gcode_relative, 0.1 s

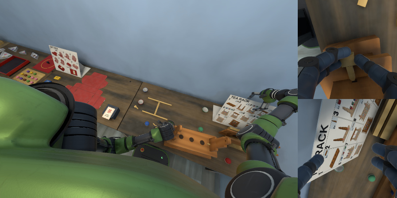R 681 -591 1071, 8 -4 -100, -92 -38 -6, 73, tips 0 -46 146, 12 45 146, -12 45 146. L 310 -44 921, -3 1 -100, 96 -27 -3, 11, tips 0 19 145, 12 -4 145, -12 -16 147. Base. Camera 96 21 1720, 48 17 -86, 33 -94 0

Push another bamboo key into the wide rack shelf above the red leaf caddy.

T1 G91 G1 X0.4 Y-0.3 Z-0.4 A0.0 B0.0 C0.0 S74.0
T2 G91 G1 X0.1 Y-0.2 Z-0.5 A-0.1 B-0.3 C-0.2 S0.0
